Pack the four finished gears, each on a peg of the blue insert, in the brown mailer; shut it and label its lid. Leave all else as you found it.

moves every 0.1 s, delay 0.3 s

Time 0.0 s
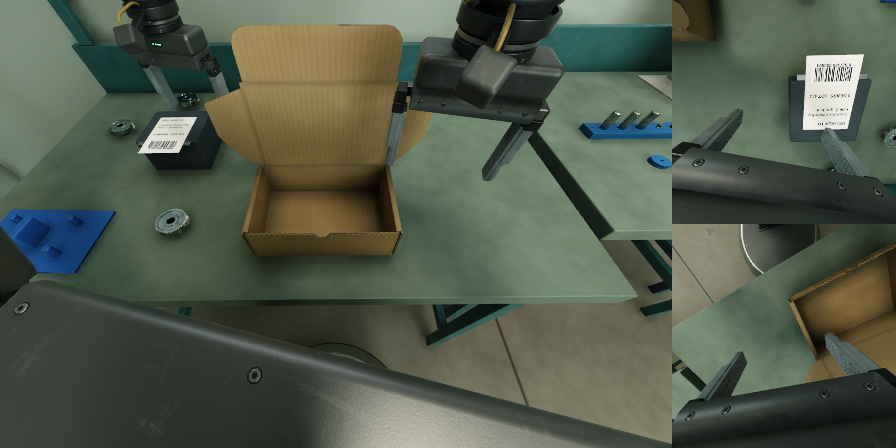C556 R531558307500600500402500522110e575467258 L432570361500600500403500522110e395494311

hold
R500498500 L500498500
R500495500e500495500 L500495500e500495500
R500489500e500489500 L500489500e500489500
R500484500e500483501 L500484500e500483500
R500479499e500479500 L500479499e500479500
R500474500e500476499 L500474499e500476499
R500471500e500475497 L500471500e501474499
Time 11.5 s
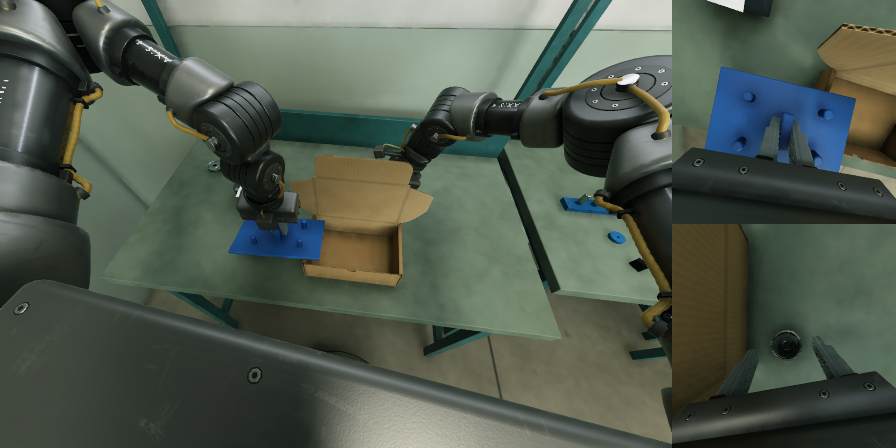C556 R531639361466594495487500599075e581544312 L468623324499599512600502493014e418525337

L558501492507503498500e569496490
L555509500509502498500e567494485
L548516508511501497500e560501484
L536518512511501497500e546511488
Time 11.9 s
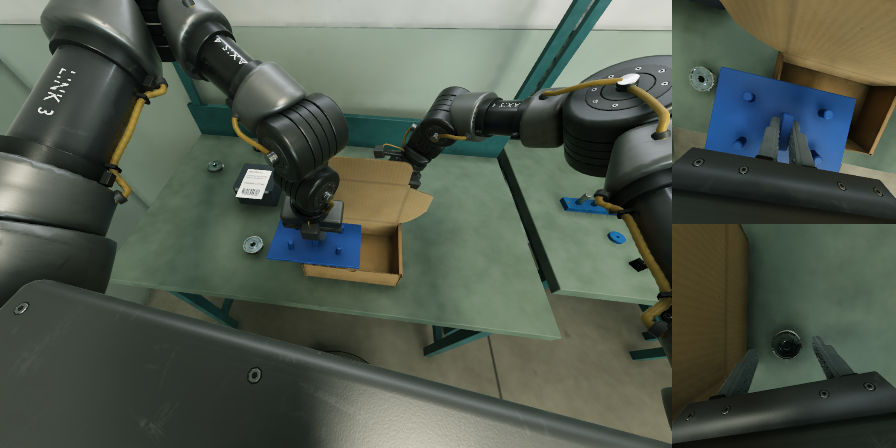C556 R531639361466594495487500599075e581544312 L491621320500598518599502489014e445522338

L524516512509501497500e529515494
L511510509e514510497
hold
L499500501501500500500
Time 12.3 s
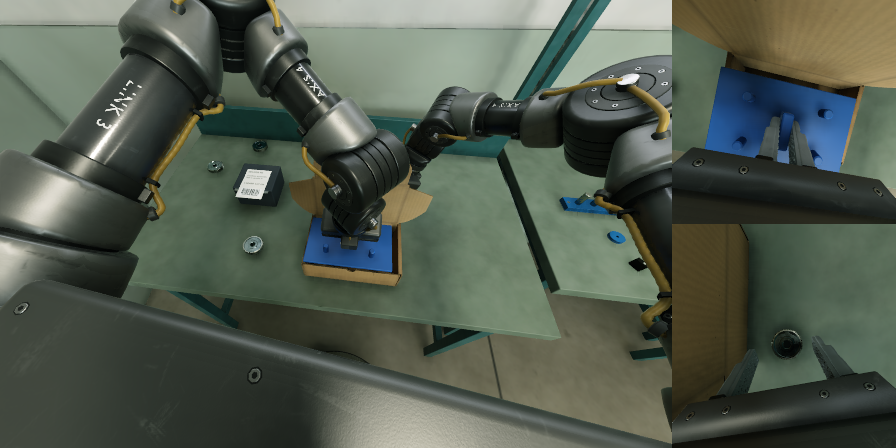C556 R531639361466594495487500599075e581544312 L507627322503595531599501487014e468523333

hold
hold
hold
hold
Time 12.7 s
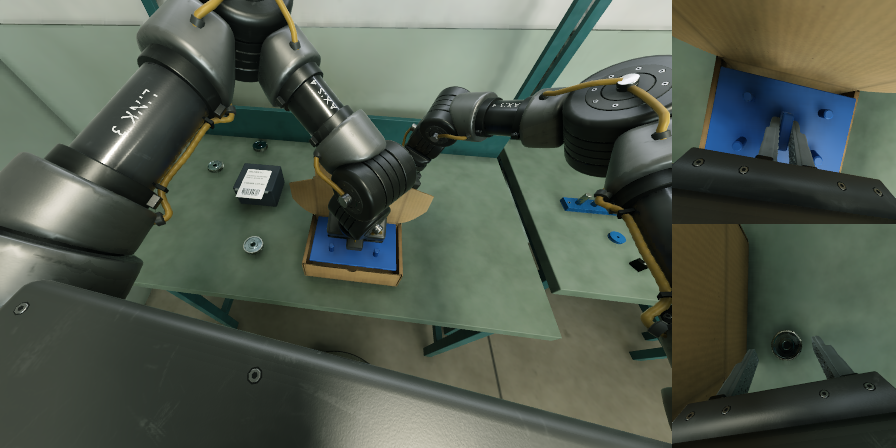C556 R531639361466594495487500599075e581544312 L510629324504594534599500487014e472525332

hold
R499509500500499500500 L501508505
R499519500 L501517508
R499527500 L501529508
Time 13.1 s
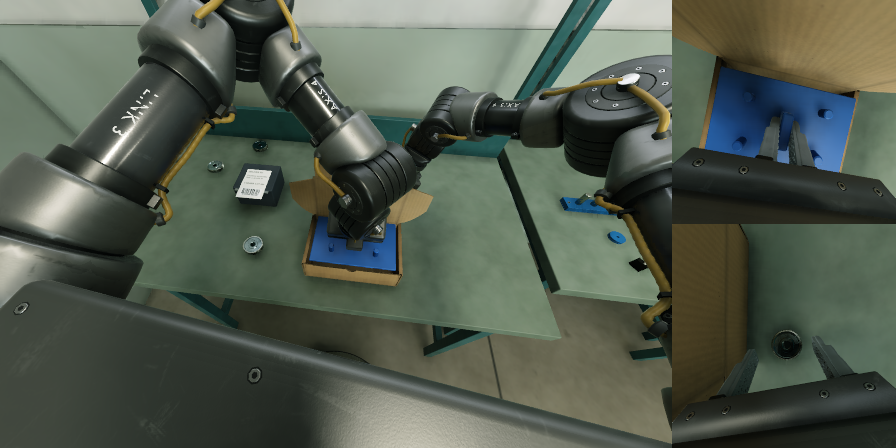C556 R531639361466594495487500599075e581544312 L510629324504594534599500487014e473525332

R500527502501500500500 L500535504
R500525501 L500536500
R500521500501500500469 L500532499
R500513499 L500525499
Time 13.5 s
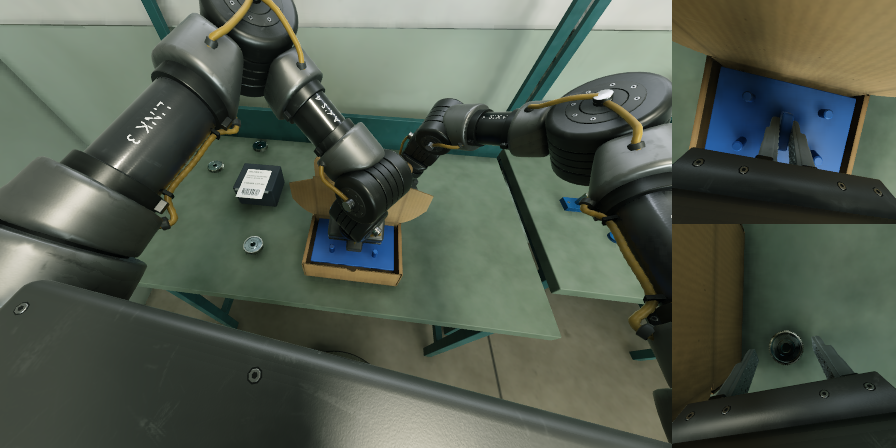C556 R531646361466594494486501599075e580549312 L510636327504594534599500487014e472531333

R500507499 L500519499
R500502500 L500510500
hold
hold
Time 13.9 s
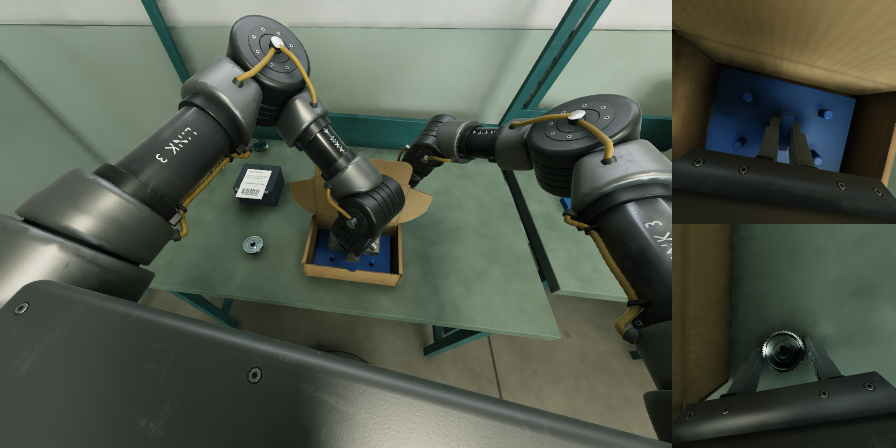C556 R531653361466594495485500599054e578555313 L510648327504594534599500487014e474543335

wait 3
R500491500 L500500500500500500521
R501479500500501499500
R504462500500502499500 L500499499
R508451497499504500500 L500498498
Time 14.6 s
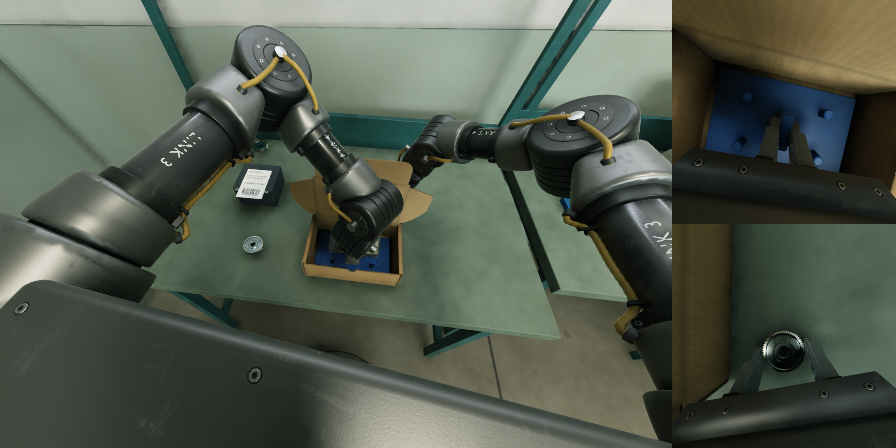C556 R531653361466594495485500599054e578555313 L510650327504594534599500487014e474545335

R518446495500508500500 L500495499
R528448492500511501500e541466485 L501492499
R539456490500515500500 L500482498e500481498
R546462488499518501500 L499470496500500500540
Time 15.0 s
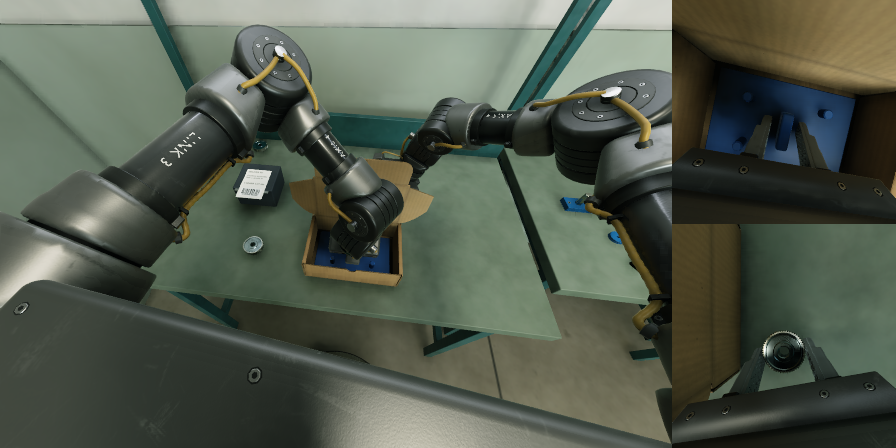C556 R532642361467594496488500599054e582546312 L510650326504594534599500487035e475545335

R550469487500520500500 L495455497
R550474486500521500500 L488447498
R546478485500521500500 L477445503499501500500
R541482483500521500500 L467448508
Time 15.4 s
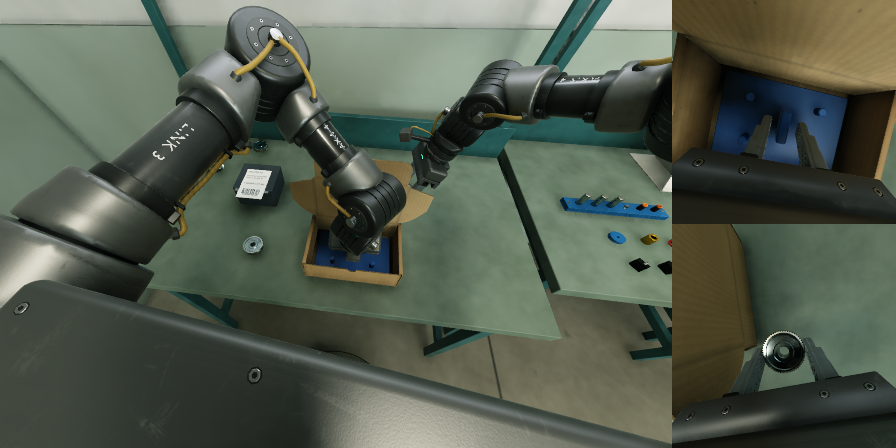C556 R545624358466594502507500600054e599534305 L510644326504594534599500487037e474539334

R532488480500520500500 L458455513498502501500e442458501
R523492478500520500500 L453460516498502501500e435463498
R516497475499520500500 L451463518498502501500
R510500473499521500500 L451466519499502501500
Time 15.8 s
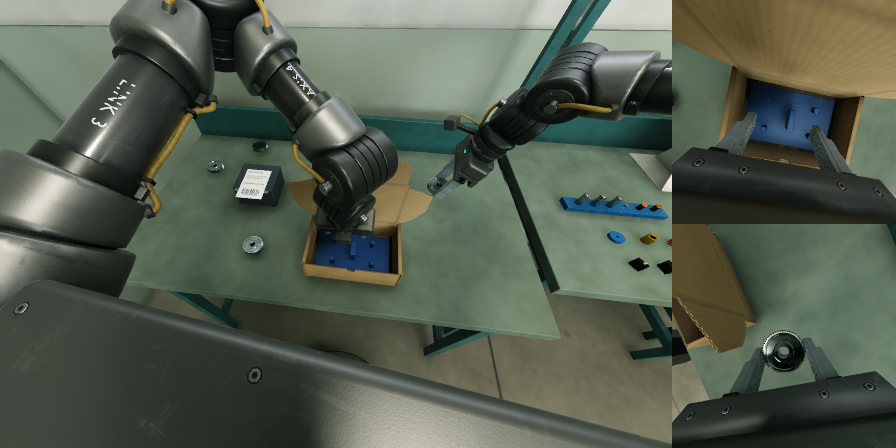C556 R565615351468594513537499593054e621529291 L500621327505594534599500486075e457517334

R505503471500521500500 L449470522499502501500
R501505471500521500500 L448475525
R496507473500520500500 L446481529500501500500
R490508475500520500500 L446488532e429507482
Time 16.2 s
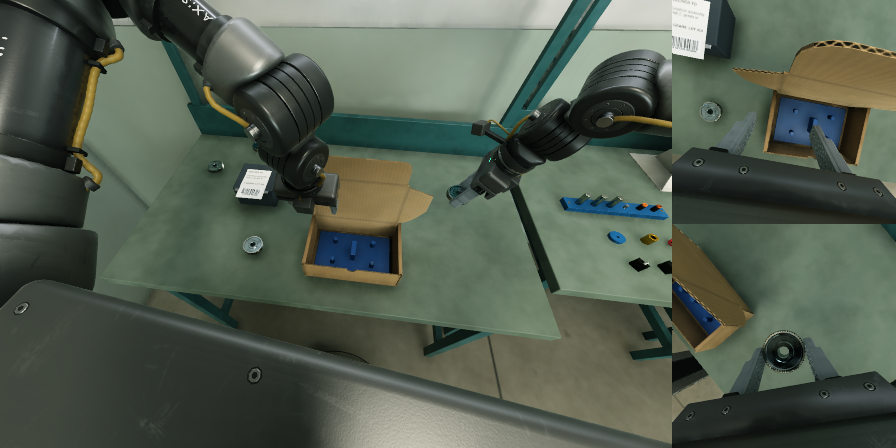C556 R571614342473594521561500579054e630529282 L482607334505595532599500483075e429508332

R481509478500520500500 L447498536e436515483
R473511482499521500500 L449505538e446521485
R464513486499521500500 L452513539501499500500e454527488
R457515489499521500500e451497541 L454518541502498500500e461528490
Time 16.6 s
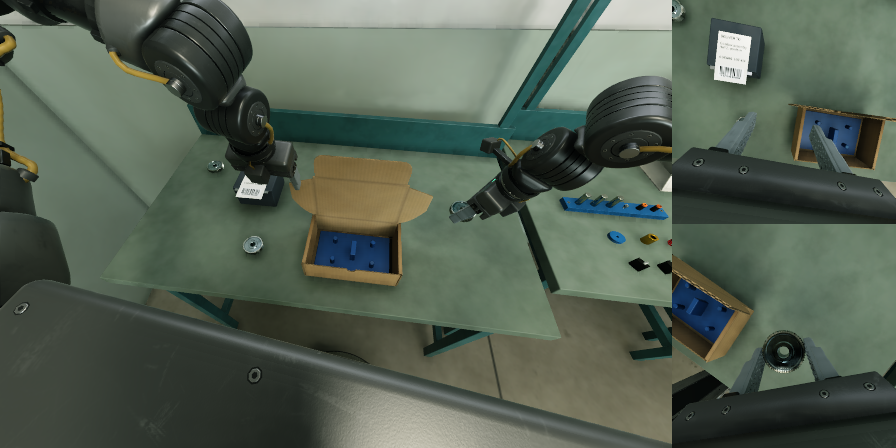C556 R570617333479594527578500562054e632530281 L464601344506595531598500482075e406509327

R452515490500521500500e440497544 L455523541502498500500e468528491
R451514491500521500500e432498542 L456523541502498500500e472528492
R452515490500521500500e427501538 L456524541502498500500e474534493
R453514490500521500500e424503532 L457524541503498500500
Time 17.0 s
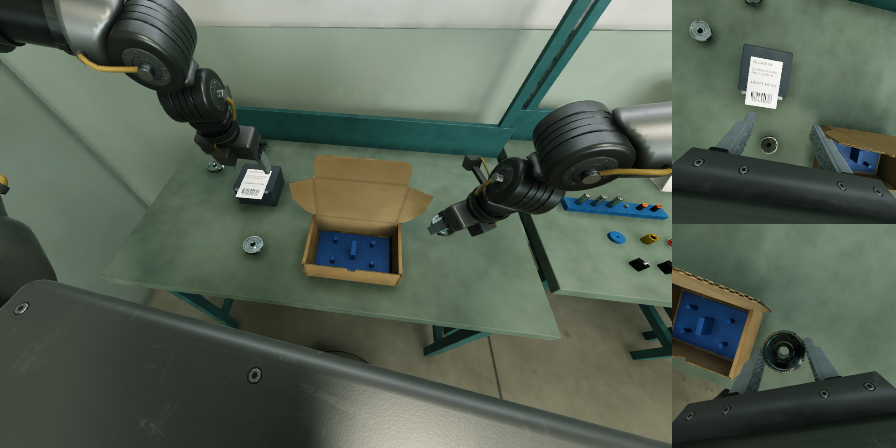C556 R558622327487594531592500538054e620530292 L446605358505595532598500483075e387518322

R454514490500520500500e424504525 L458525541503499500500
R457513491500519500500 L459525541504499500500
R465511492501516500500 L459525541504499499500
R474508493501512501500 L460525541505499499500
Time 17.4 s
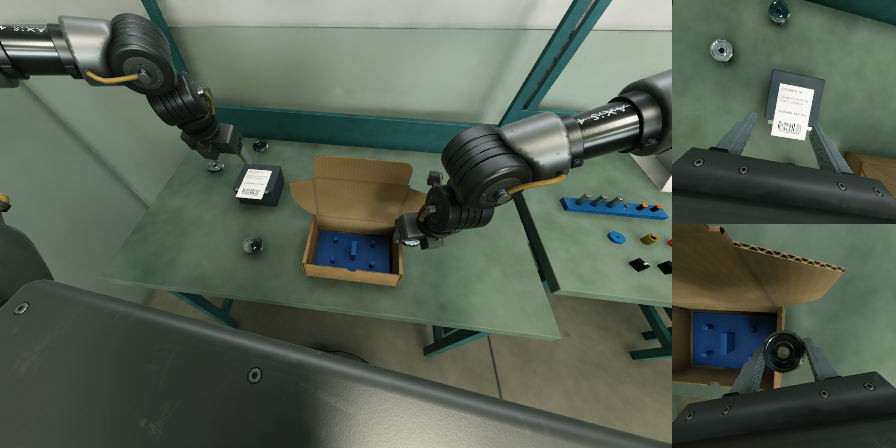C556 R539628323496594533599500512054e593530306 L429614374505594534599500485075e377530319

R486504496500507501500 L461525541505499499500e497525502
R495501498 L462526541505499500500e501526505
L463526540505499500500e505523507
L467524537505499499500
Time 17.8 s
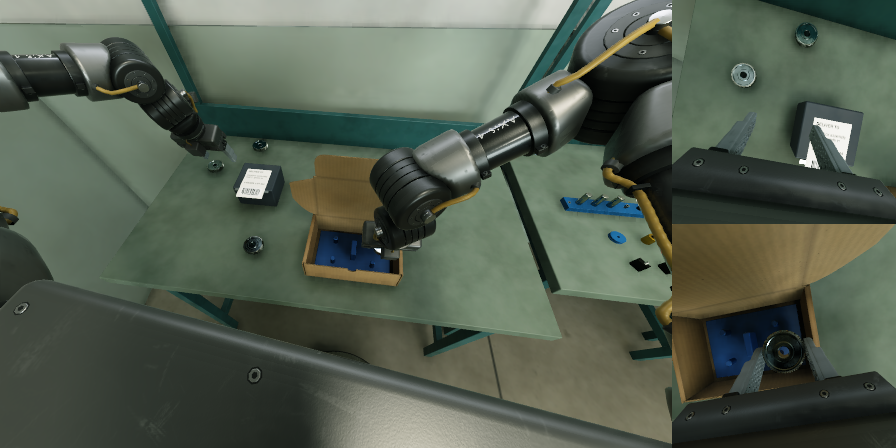C556 R525632320504594534600500490054e570532312 L412624389505593537599500487075e374538318

L472521532505500499500
L479515525505500499500
L489509515
hold
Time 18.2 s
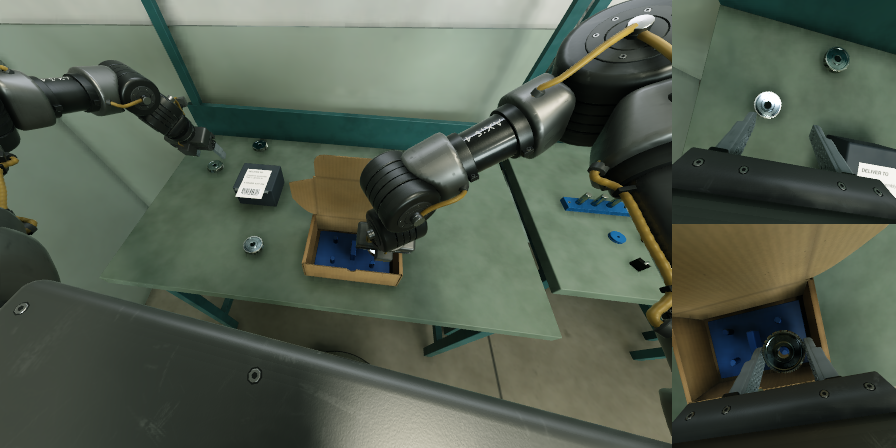C556 R524633319504594533599500488054e568532312 L396634406505590543599500488075e376548321

hold
L502499500
hold
hold
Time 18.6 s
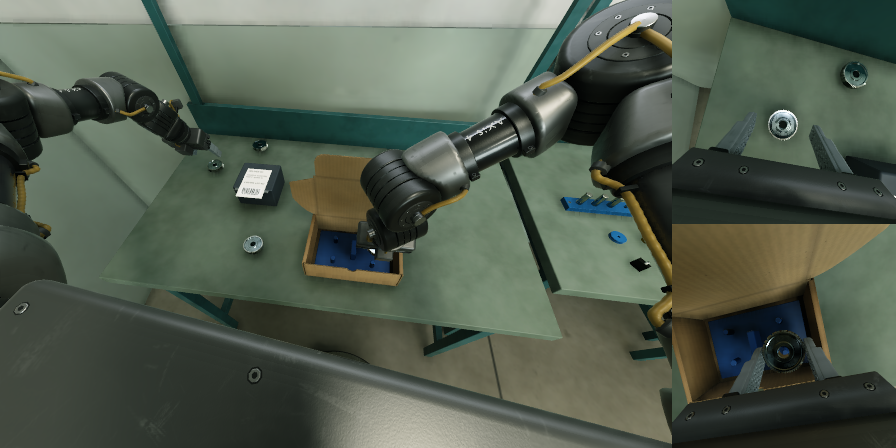C556 R524632319504594533599500488054e568532312 L391638411506589546599500488075e377551322

R496509493501500499500 L501509501
R493519488 L502519502
R494526489 L502527501
R497525495 L501528501
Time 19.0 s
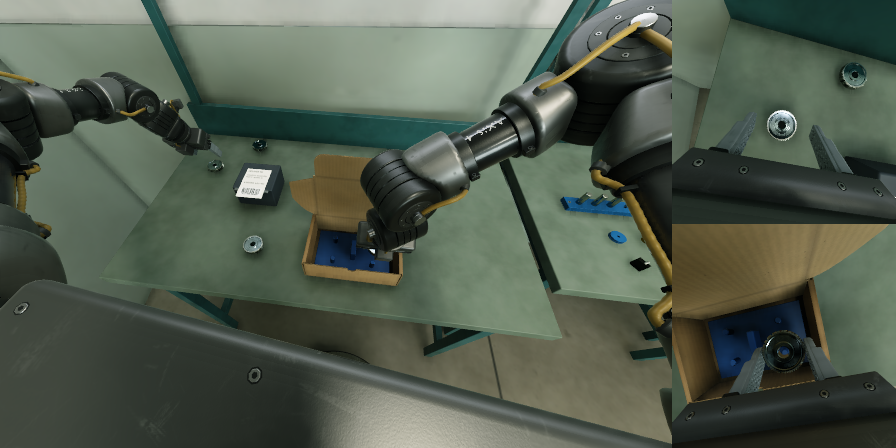C556 R524632320504594533599500488054e568532312 L391638411506588546599500488075e377551322

R500520499 L501526500
R500514499 L502521500501500500469
R501510500 L500513500
R500510499 L499506499
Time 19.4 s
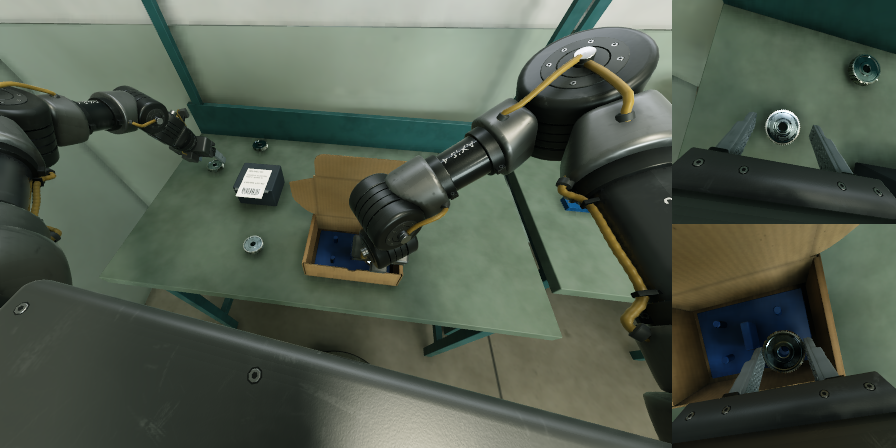C556 R522642316505594534599499488054e563542313 L392648412506588546599500488075e381558325

R500513499
R500515499
R501511500 L501500500
hold
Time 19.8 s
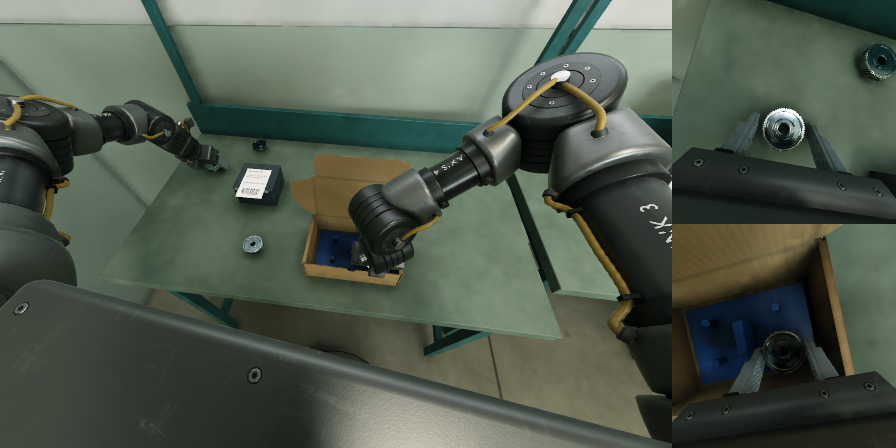C556 R522646316505594534599499488054e563545314 L392653412506588547599500488061e381560325

hold
L500500500
hold
R500500500500500500510 L500494500
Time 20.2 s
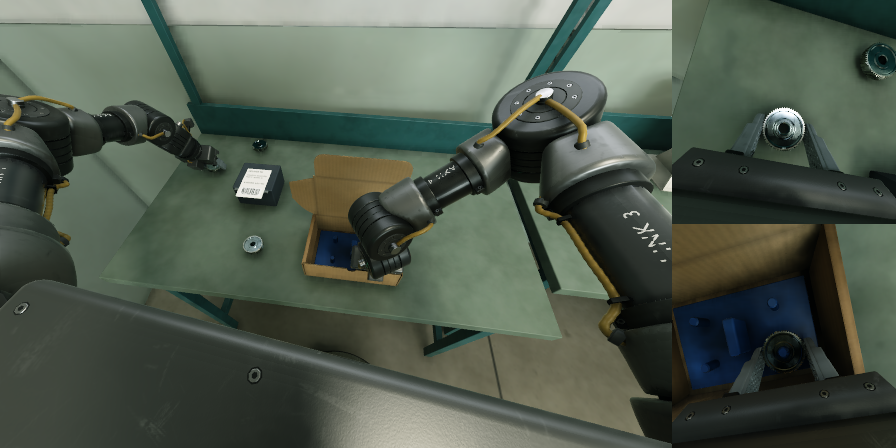C556 R522650316505594534599500488054e562549314 L392653412506588547599500488054e381560325

R500500500500500501507 L500484500499500501500
L500469500
L501455500
R500498499 L504447494
R500495499 L509448485e483469486
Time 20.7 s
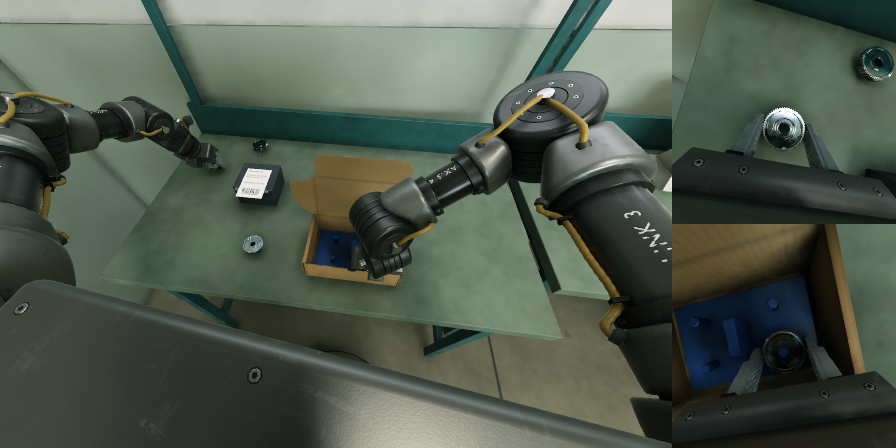C556 R522650316504594534599500488061e563549314 L392649412505589546599500488054e381559325

R500487498 L516460473500499500500e480473482
R500477497 L527476462499498500500
R501466496499501500500e501466497 L535490454498497500500
R504454495499501501500 L538495451497497501500
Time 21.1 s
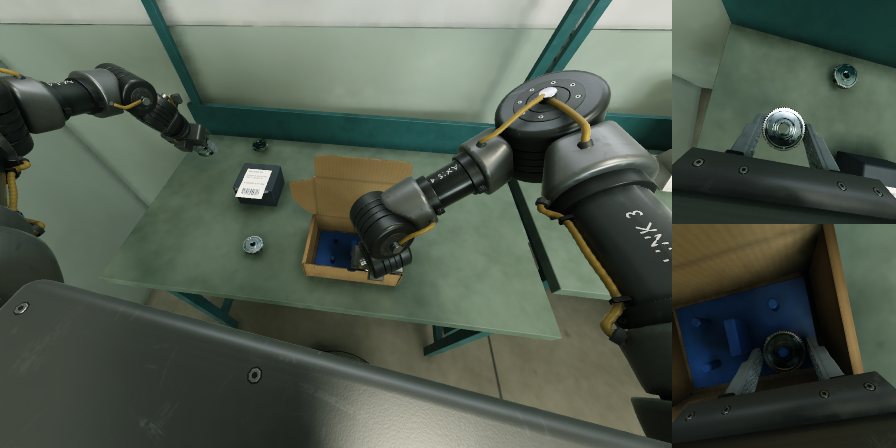C556 R522650316504594534599500488061e563549314 L394632408505589546599501488054e376549321

R513452497498504504500 L539497451497497501500
R527458501497508508500 L541497452496497501500
R539471506495513512500 L541497452496496501500e509490507
R546481509494514514500 L543497452496496501500
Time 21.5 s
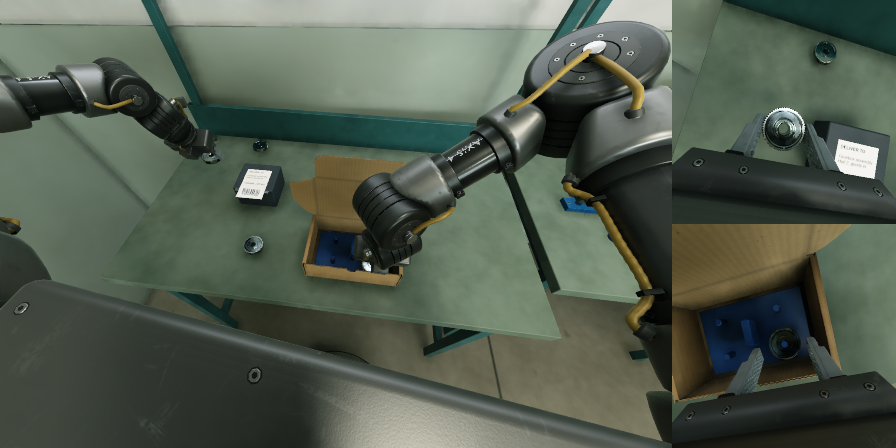C556 R524634315503594533599502486061e567533312 L408627389502590544600502492054e370543315

R548488511494514514500 L542497452496496501500
R549489512494514514500 L541498452496497501500
R549489514494515514500e578506458 L540498451496497501500
R551488515494515514500 L540498452496497501500
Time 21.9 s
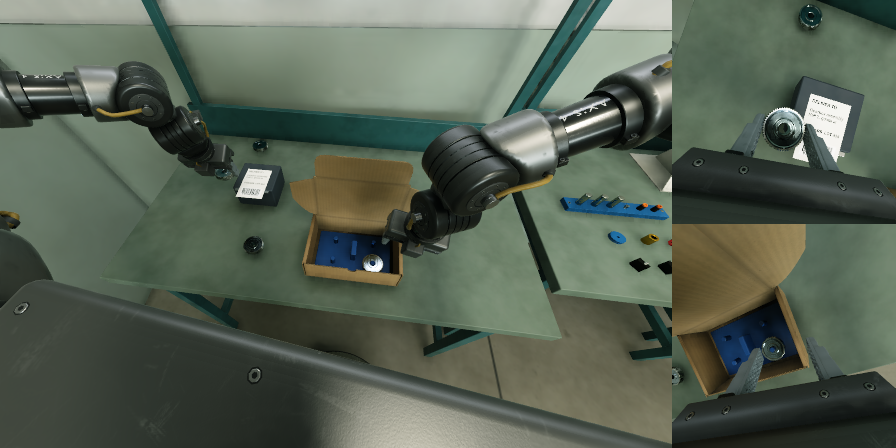C556 R537625317494596528594515471061e589528307 L421626374499591541600502497054e372540317

R552488516494514513500 L543498454497496501500e552484530
R553489516494514514500 L546500457498496501500e566474531
R551488517494515514500 L549501461499495501500e579475531
R550488517494515514500 L552503465499495500500e589477526
